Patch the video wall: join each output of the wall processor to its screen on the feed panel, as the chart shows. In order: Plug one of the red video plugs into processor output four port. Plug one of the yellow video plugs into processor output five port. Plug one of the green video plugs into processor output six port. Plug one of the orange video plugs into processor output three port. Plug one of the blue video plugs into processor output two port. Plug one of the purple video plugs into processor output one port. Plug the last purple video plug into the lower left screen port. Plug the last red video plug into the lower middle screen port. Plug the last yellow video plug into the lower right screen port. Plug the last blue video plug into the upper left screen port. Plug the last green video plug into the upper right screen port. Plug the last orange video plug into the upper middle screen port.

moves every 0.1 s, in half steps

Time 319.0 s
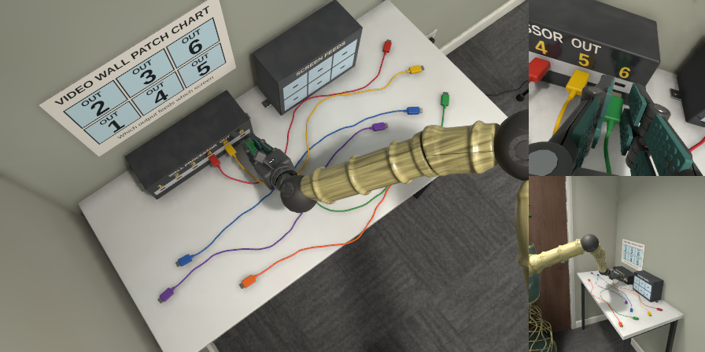C571 R471780364449549571581500558019e592673318

R495500509500502500500
R494500511
R494498511
R495498509
R496500507
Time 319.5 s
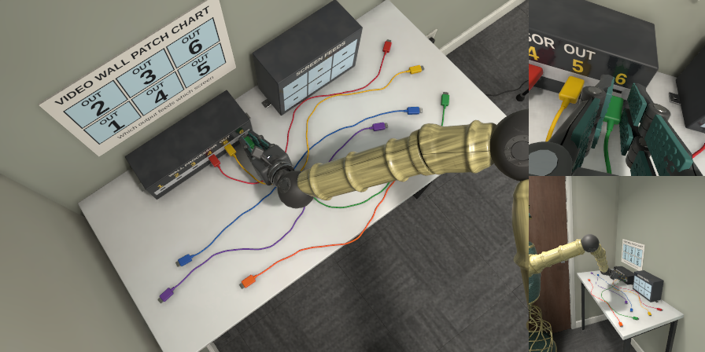C571 R469780367449549571582500558019e591674318

R494500506
R494500506
R496498507
R494500511
R491500514503500503500
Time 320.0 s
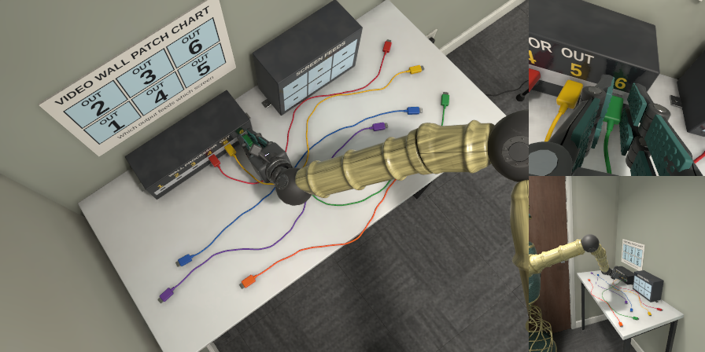C571 R468780368449549571582500558019e590674318

R489500515505502504500
R487500519507502504500
R487500519
R489500520505500504500
R490500518
